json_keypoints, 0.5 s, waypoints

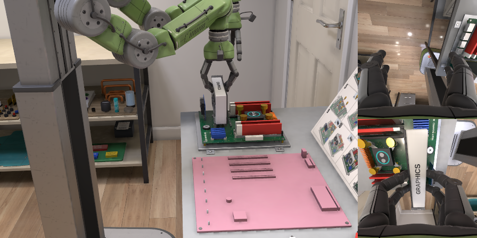R 388 85 133, 0 0 -100, -100 -7 0, 29, tips 18 -22 146, 18 23 146, -18 23 146, -18 -22 146. L 435 357 168, 0 0 -100, 13 -99 0, 126, tips 18 74 147, 18 -74 147, -18 -74 147, -18 74 147. Base. Camera 368 -1186 588, -8 91 -41, 100 7 -4
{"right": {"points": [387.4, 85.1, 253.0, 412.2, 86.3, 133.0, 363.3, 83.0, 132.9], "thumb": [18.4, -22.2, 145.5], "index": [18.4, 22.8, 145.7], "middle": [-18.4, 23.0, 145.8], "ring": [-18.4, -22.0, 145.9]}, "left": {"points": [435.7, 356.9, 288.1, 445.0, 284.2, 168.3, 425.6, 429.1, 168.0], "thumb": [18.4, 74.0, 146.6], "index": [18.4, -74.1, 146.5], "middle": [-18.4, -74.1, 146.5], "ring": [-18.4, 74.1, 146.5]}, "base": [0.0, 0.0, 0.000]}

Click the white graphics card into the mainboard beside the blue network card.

{"right": {"points": [388.2, 84.1, 246.4, 406.1, 85.7, 126.5, 372.1, 83.1, 126.3], "thumb": [18.4, 7.8, 130.5], "index": [18.4, -19.2, 121.8], "middle": [-18.4, -19.9, 120.9], "ring": [-18.4, 20.7, 121.0]}, "left": {"points": [435.6, 356.8, 288.3, 444.8, 284.1, 168.5, 425.5, 428.9, 168.2]}, "base": [0.0, -0.1, 0.000]}
